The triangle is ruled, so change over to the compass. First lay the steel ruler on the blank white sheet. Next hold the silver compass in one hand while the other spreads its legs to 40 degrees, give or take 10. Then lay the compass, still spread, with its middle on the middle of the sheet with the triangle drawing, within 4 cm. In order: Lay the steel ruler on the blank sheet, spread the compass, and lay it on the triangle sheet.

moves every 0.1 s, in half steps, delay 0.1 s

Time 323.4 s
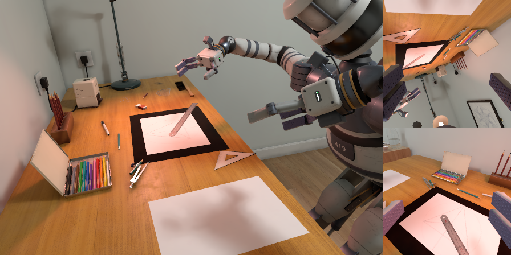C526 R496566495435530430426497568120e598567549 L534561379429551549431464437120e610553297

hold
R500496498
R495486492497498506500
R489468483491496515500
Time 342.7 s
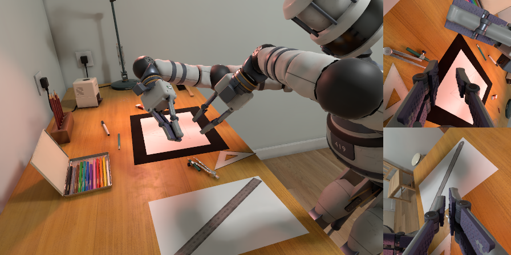C526 R485580409537557426425565512005e520567483 L504580423433573516439435545027e555536348

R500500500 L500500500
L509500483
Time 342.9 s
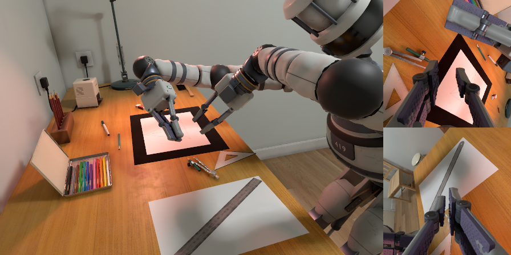C526 R485580409537557426425565512005e520567483 L504580424433573516439435545027e555536348

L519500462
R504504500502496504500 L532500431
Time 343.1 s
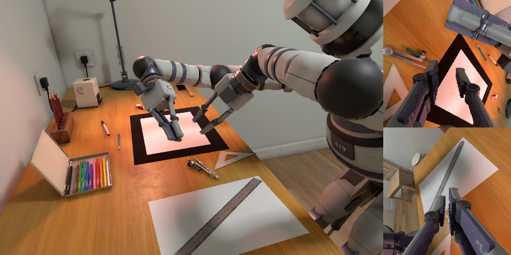C526 R485580409537557426425565512005e520567483 L505580422433573516439435545027e556536345

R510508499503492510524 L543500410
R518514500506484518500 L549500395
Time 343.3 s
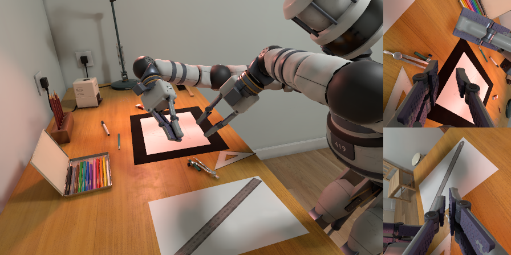C526 R485581409537558427423563511005e520567483 L508580415433573516440434545027e560536336

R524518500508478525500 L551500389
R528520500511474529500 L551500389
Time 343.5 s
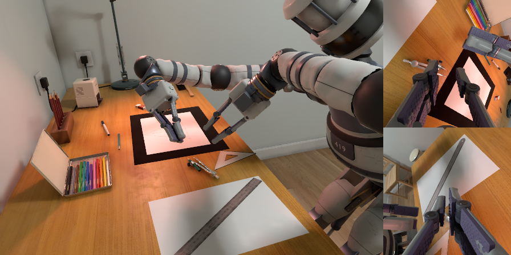C526 R487582409537562431419558508005e520567484 L513580404433572516440434545027e567537326

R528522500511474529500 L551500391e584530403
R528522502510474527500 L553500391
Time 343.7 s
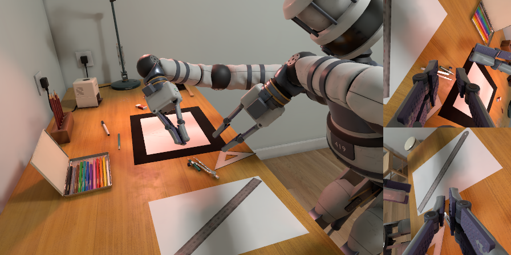C526 R490584409536568436413549502020e520567485 L518580393433572516440434545027e575540316

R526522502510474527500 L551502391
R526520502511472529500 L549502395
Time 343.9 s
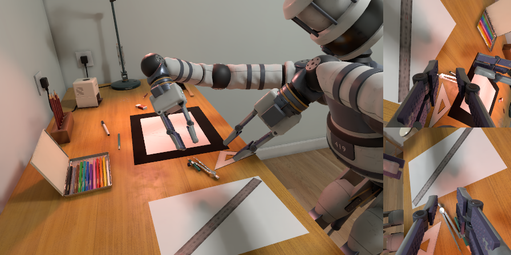C526 R493587409535573442409541496029e520567485 L523580383433572516440434545027e586544307

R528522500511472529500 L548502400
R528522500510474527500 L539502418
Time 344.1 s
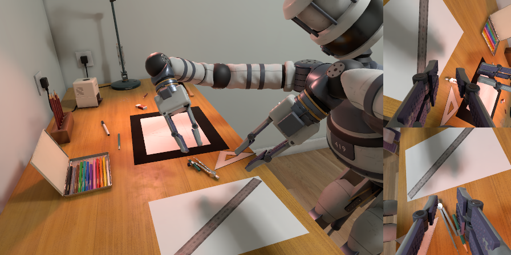C526 R495589409532579447406531489029e520566486 L528580373433572516440434545027e597548301

R528522502510474527500 L527500441
R526520502511474529500 L515500469
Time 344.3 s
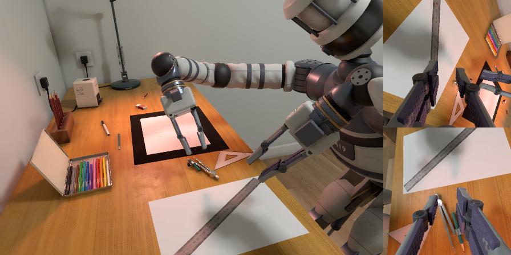C526 R498591409529583453404523482029e521566487 L532580365433572516440434545027e605552298

R526520502511472529500
R526520500511472529500
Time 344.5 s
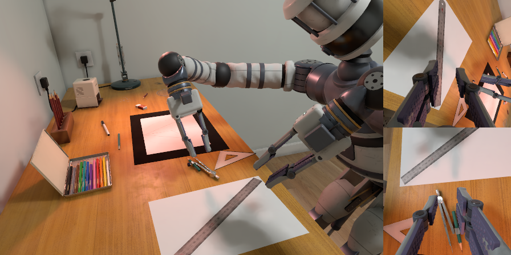C526 R501593409524588458404513474029e521565487 L533580363433573516440434545027e607553298

R526520500510474527500
R526522500510476527500
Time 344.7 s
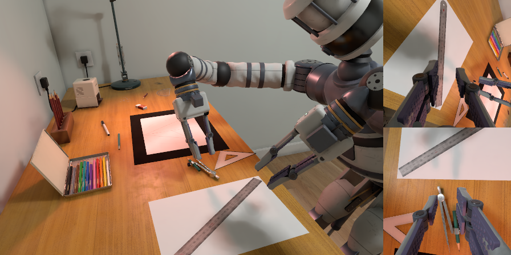C526 R503595409519591463407505465029e521565487 L533580363433573516439435545027e607553298

R524520500510476525500 L500500498
R520514500508480521500
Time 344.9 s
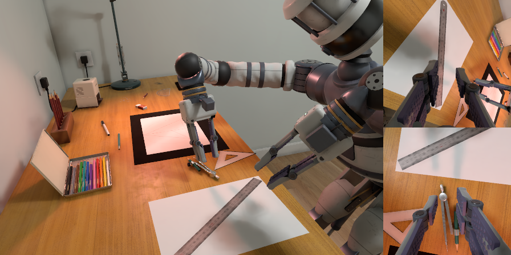C526 R506597409513594468410498458029e521564488 L533580363433573516439435545027e607553298

R514510501505486514500
R508506501503492508500
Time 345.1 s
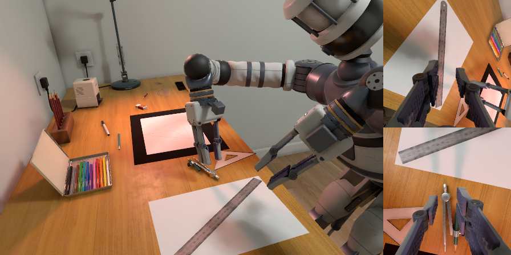C526 R508599409508595471413493452029e521564488 L533580362433573516439435545027e607553298

hold
R500500500
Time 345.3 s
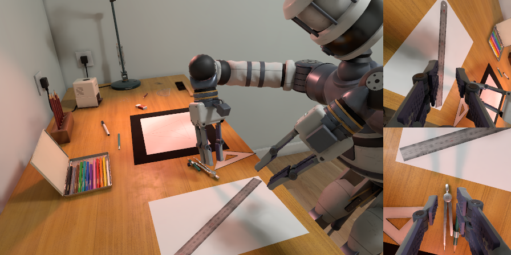C526 R509599409506596472414491449029e521564488 L533580362433573516439435545027e607553298

hold
hold
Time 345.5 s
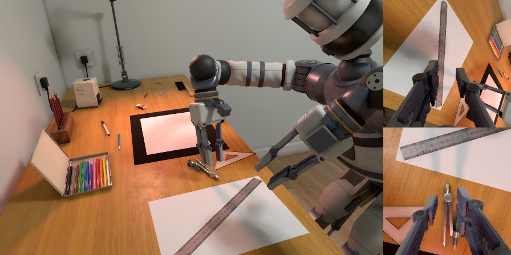C526 R508599409507596472414491449029e521564488 L533580362433573516439435545027e607553298

R500514496
R501528490
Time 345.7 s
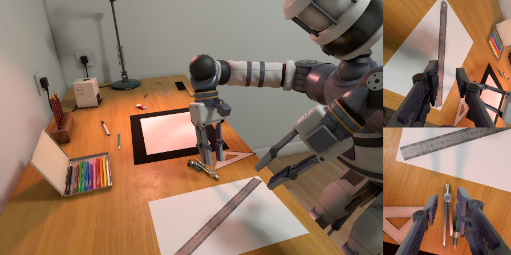C526 R508600409507596472414491449029e521564488 L533580362433573516439435545027e607553298

R503538488
R503536488
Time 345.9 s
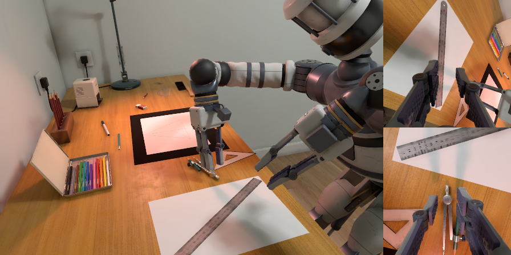C526 R509603408507596472414491449029e521566487 L533580362433573516439435545027e607553298

R501530492
R501522494
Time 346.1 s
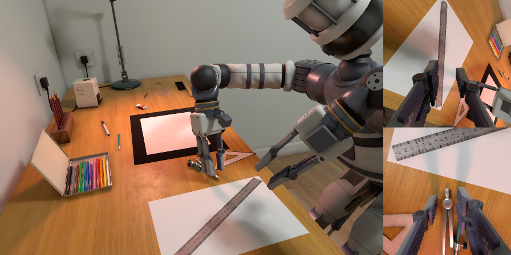C526 R509607407507596472414491449029e520567487 L533580362433573516439435545027e607553298

R502512496
hold
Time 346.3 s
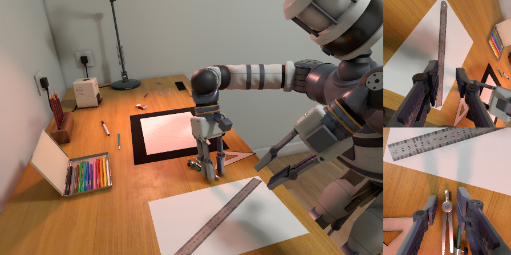C526 R509608406507596472414491449029e520568486 L533580362433573516439435545027e607553298

hold
R500500500500500500479
hold
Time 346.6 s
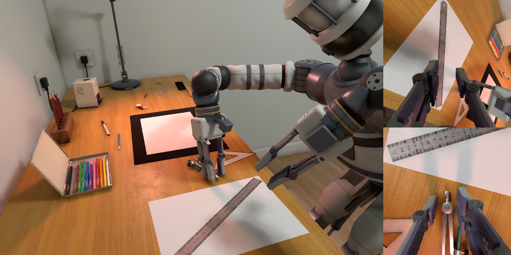C526 R509608406507596472414491449029e520568486 L533580362433573516439435545027e607553298

hold
hold
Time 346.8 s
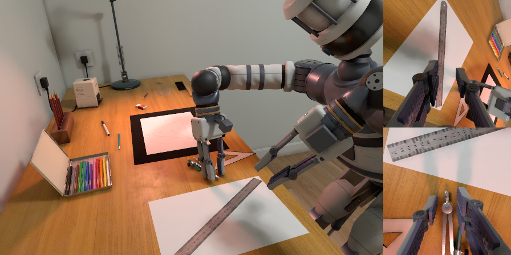C526 R509608406507596472414491449017e520568486 L533580362433573516439435545027e607553298

hold
hold
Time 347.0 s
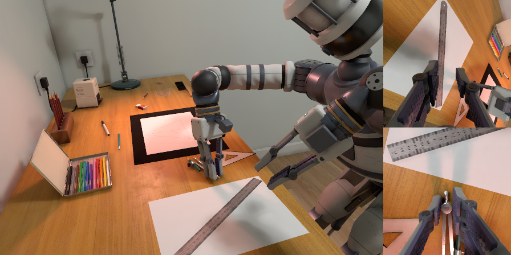C526 R509608406507596472414491449016e520568486 L533580362433573516439435545027e607553298

hold
hold
R499478506 L497498512
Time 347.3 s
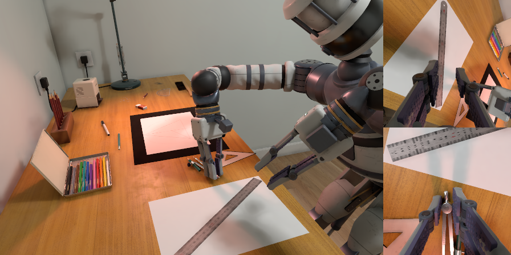C526 R509608406507596472414491449016e520568486 L533580362433573516439435545027e607553298

R495458512500502496500 L494498529
R491448515497510486500 L490496551
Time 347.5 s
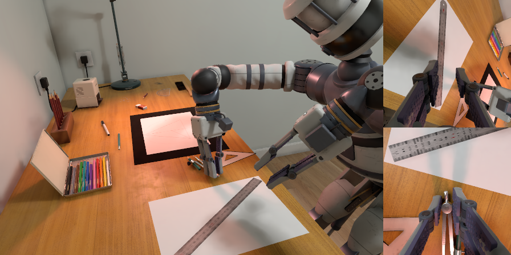C526 R509604407507596472414492450016e521566487 L532580365433573516439435545027e604551299

R491456513496520476500 L490494567
R489464509495526470500e500502498 L489492579
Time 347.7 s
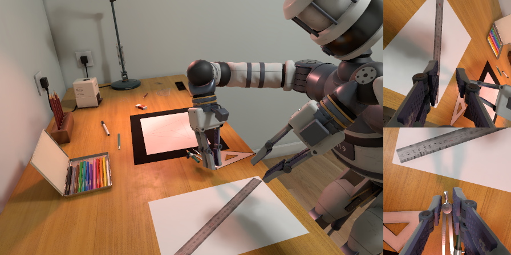C526 R508600408513595470411498455016e521565487 L531580371433573515439435545027e598547301

R488472505495526468500 L489492583e416456549
R490476503495526468500 L487494585
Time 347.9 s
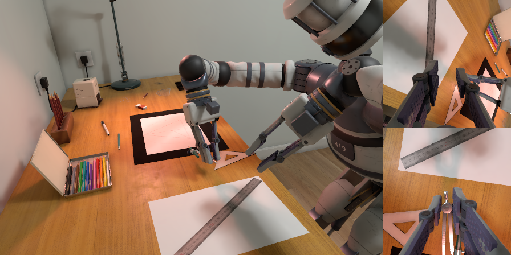C526 R507597409520592467407507463016e521566487 L530579379433573515439435545027e589542306

R490478503495526468500 L487494585
R490476505493526468500 L487492587
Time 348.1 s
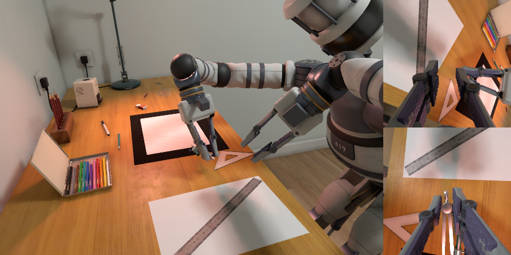C526 R506594409527589464406517472016e520566487 L529578387434573515439435545027e581538313

R490476505493526468500 L487492585
R490476505493526470500 L487492585
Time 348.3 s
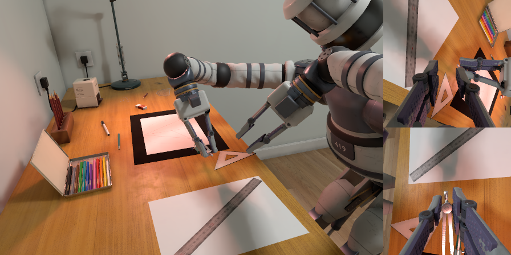C526 R505592410533585459406526479016e521566487 L528578396434573515439435545027e575534320

R490476503495526470500 L487492585
R488474503495526468500 L487492585e451480580
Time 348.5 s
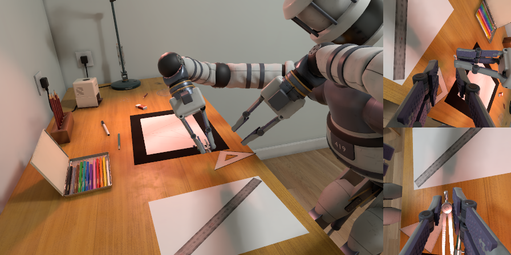C526 R504590410537581454407536487016e521566487 L526577404434573515439435545027e570530328

R488474503493526468500 L487492583
R488476503493526468500 L485494584
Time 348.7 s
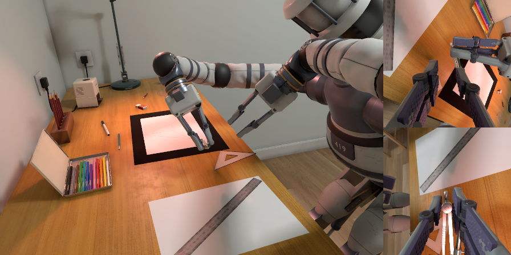C526 R503587411542575449411546494016e521567487 L525576412434573515439435545027e565529336

R490476505493526468500 L483496578
R488476505495524468500 L477508560
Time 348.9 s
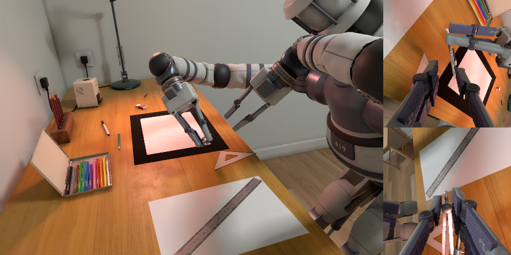C526 R502585411545570444416555501016e521567488 L523576420434573515439435545027e562527344

R490478503496522472500 L471520541
R492482501496518478500 L474524520
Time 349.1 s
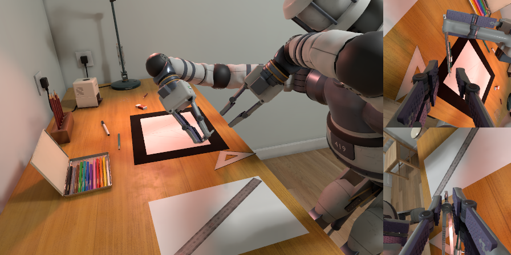C526 R500582411547564440423563506016e521568489 L521578425434573515439435545027e560528349

R494488501497512486500 L479520508
R496494500497506492500 L488512501
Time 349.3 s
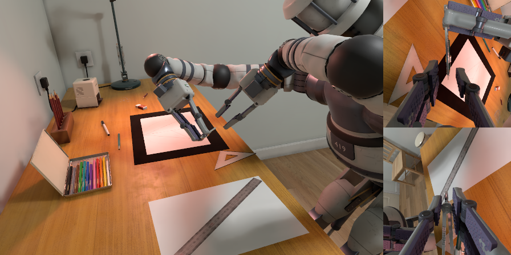C526 R500581412548561436427567509016e521568490 L519580426434573515439435545027e559529350

R500498500
L500500500
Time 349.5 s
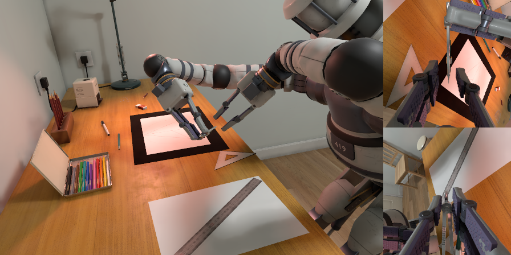C526 R500581412548560436428568509016e521568490 L518580426433573516439435545027e558530350

hold
hold
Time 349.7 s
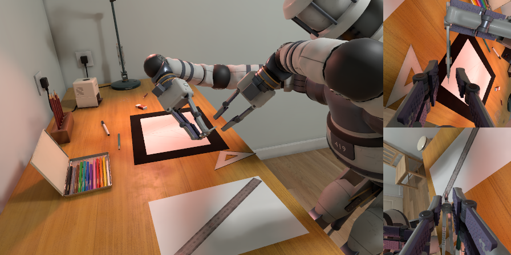C526 R500581412548560436428568509016e521568490 L518580426433573516439435545027e558530350

L488514503500500504500
L476526504503500506500
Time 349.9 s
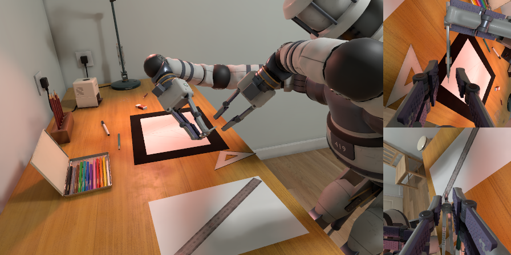C526 R500581412548560436428568509016e521568490 L518581426433572516440434545027e558530350

L474530506
L478522504
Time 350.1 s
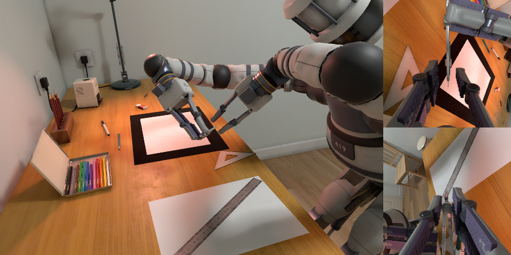C526 R500581412548560436427568509016e521568490 L515584427432571516441433545027e557532351

L488512503
hold
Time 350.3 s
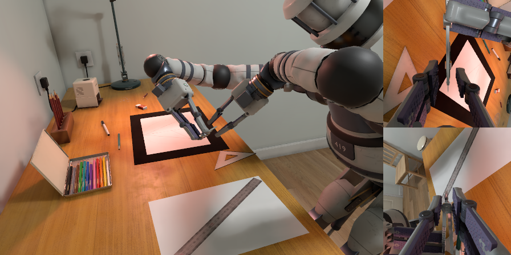C526 R500581412548560436427568509016e521568490 L513586427432571516441433545027e556533351

hold
L500500500500502500472
hold
